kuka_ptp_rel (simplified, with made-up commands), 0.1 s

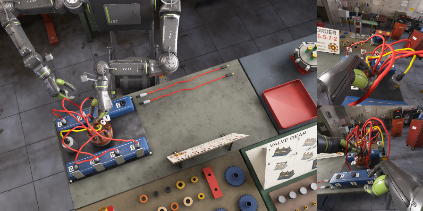R joints 67 89 -79 121 106 -26 32, 425 -253 151, 0 71 -70, 100 1 1, 12, tips 15 27 125, 15 66 125, 6 43 74, -10 40 66, -21 39 59. L joints 74 -1 -76 88 20 -89 133, 565 -142 183, 43 -55 -72, -78 -63 2, 3, tips 16 -34 125, 16 -58 126, 7 -45 63, -10 -43 56, -22 -42 50. Torso joints 441. Base. Camera 1066 130 1458, -40 1 -92, 3 100 0

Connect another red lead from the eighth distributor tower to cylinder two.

R: PTP_REL {A1 0.01, A2 0.00, A3 0.01, A4 0.04, A5 -0.08, A6 0.00, A7 0.09}
L: PTP_REL {A1 -0.02, A2 0.19, A3 0.05, A4 0.00, A5 0.02, A6 0.17, A7 -0.11}
L: GRIP(0.0)
